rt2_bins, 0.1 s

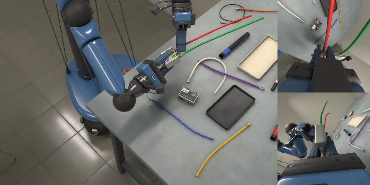R 571 -161 222, 14 98 15, 66 2 -75, 24. L 574 -105 222, 37 -41 -83, 53 -65 55, 22. Base. Camera 876 -720 932, -35 44 -83, 79 61 -1

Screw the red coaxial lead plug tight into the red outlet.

0 128 128 128 128 128 128 253 121 130 136 128 128 128 86 128 128 128
